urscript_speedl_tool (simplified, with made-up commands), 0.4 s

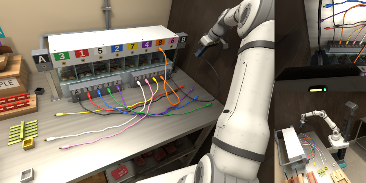R 377 389 800, -20 93 30, -84 -1 -54, 13. Base. Camera 615, 5 65 75, 100 -7 0

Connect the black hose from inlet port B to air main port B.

speedl(in_tool([-0.190, -0.021, 0.074, 0.11, -0.15, 0.23]), a=5)
rq_move(255)
set_base([0.000, 0.000, 0.000])
